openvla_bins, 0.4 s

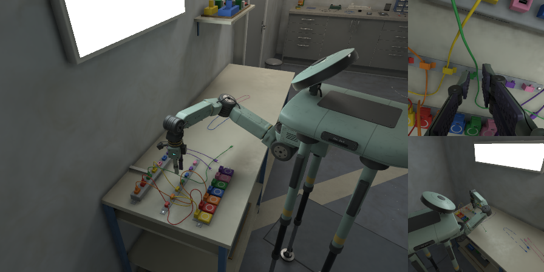R -125 153 1294, 1 82 58, 15 -57 81, 20. Base. Camera 1810, -1 -82 -57

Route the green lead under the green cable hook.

132 151 144 128 115 118 43 128 128 128
